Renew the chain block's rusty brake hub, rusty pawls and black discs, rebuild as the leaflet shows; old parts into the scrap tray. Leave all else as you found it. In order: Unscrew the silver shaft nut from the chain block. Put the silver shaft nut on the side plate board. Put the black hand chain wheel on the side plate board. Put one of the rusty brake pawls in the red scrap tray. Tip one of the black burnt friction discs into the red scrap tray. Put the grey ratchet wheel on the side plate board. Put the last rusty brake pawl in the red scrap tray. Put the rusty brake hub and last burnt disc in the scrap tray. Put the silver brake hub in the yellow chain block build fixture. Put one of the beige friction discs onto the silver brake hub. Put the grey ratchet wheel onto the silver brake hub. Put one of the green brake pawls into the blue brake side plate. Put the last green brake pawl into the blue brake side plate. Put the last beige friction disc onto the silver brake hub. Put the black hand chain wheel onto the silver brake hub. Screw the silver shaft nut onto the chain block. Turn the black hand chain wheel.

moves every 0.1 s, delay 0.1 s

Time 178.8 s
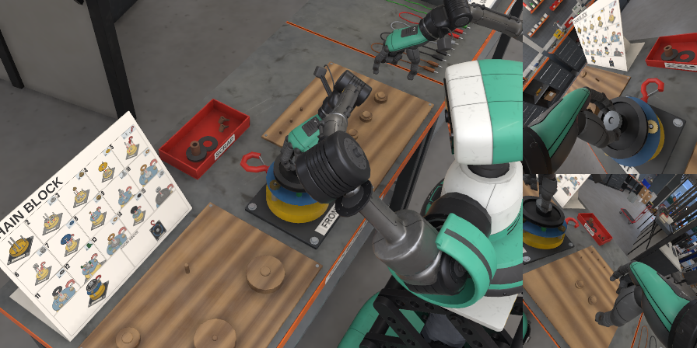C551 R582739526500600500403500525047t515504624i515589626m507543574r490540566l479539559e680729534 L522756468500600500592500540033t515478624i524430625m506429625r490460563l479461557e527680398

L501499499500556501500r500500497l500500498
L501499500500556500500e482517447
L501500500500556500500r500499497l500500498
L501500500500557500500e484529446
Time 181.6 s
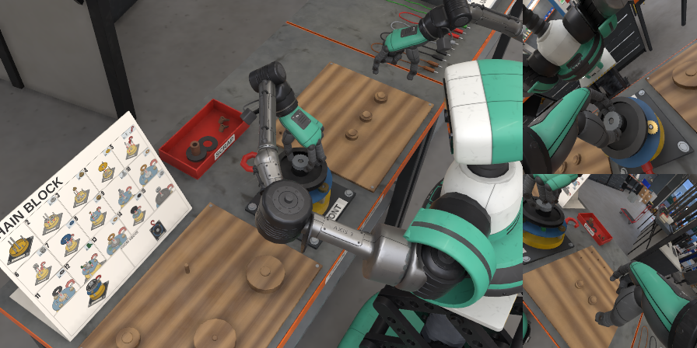C551 R582739526500600500403500525047t515504624i515589626m507543574r490540566l479539559e680729534 L522756467501600500418501557033t516479625i524432625m505431625r490457556l478458551e508717403

L500499500500485501500t500501500i500499500m500499500
L501499499501474501500t500501500i500498500m499498500e495497480
L501500499501459500500t500502500i500498500m500498500
L500500499501448500500t501502500i500497500m500497500
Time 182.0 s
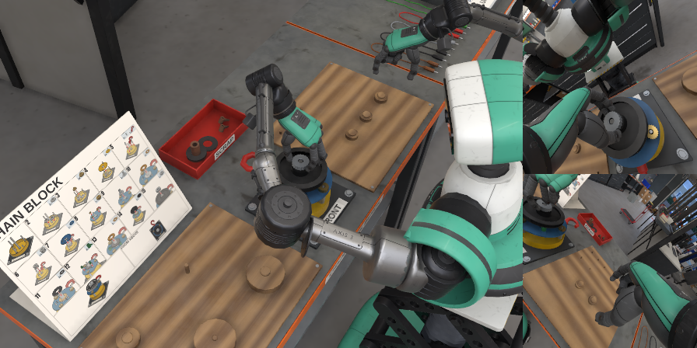C551 R582739525500600500403500525047t515504624i515589626m507543574r490540566l479539559e680729534 L522756467500600500408500540037t515481625i524430625m505429625r490457556l478458551e507717399

L500500499500442500500t501503500i500496500m500497500e495498447
L501499499500440500500t500501500i500496500r500501502l500501501
L501499500501440500500m500498500r500504504l501502505e503494445
L501500500501440500500t499499500m501499500r500501505l500501504
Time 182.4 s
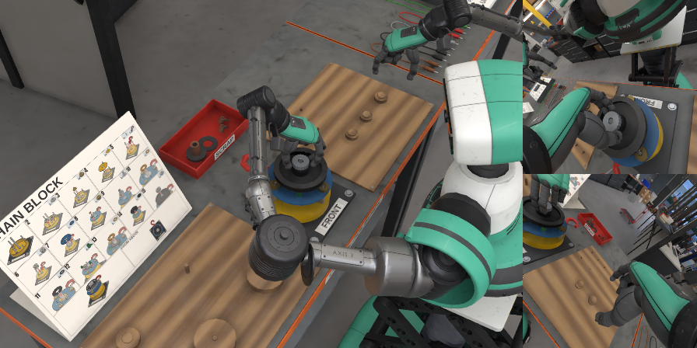C551 R582739525500600500403500525047t515504624i515589626m507543574r490540566l479539559e680730534 L522756467499600499405499467043t516484625i524426625m505426625r490457556l478459551e505716381

L500500501501440500500m501499500r500501503l501502504e511488452
L501500501502441500500r500499504l501501504
L501499501502444500500l501501504e516474472
L501499501502448500500r500499503
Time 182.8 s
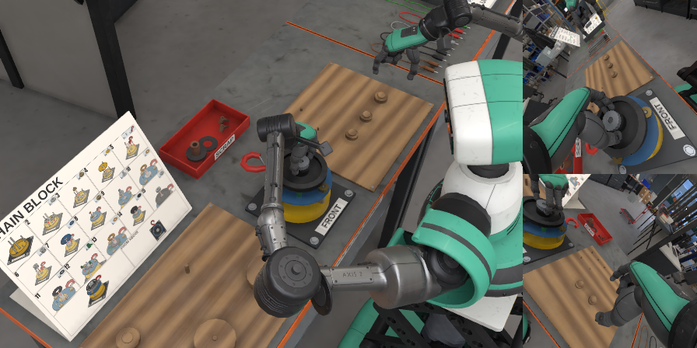C551 R582739525500600500403500525047t515504624i515589626m507543574r490540566l479539559e680729534 L522756467500600499459499409043t515483625i524425625m506424625r490459561l479461556e509712363

L500498501501449501500r500500502
L500500501501449501500l500500501
L499499501501447501500r500501501e511467518
L499499501501445501500r500501501
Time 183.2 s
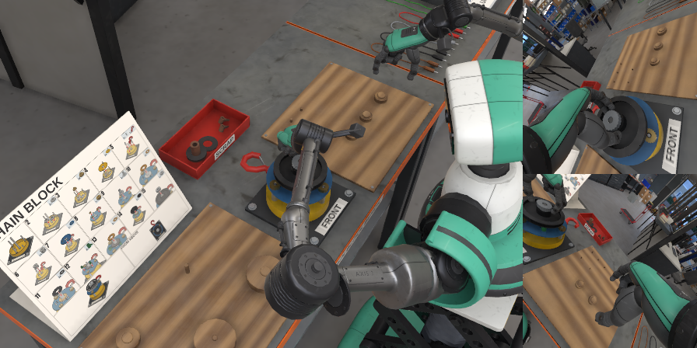C551 R582739525500600500403500525047t515504624i515589626m507543574r490540566l479539559e680729534 L523756467501600499528499404043t515483625i524425625m506424625r490459565l479461559e514701360

L499499501500442501500e514461543
L500499501500441501500
L499499501500440501500t500499500r500500501e519469557
L499499500500441501500
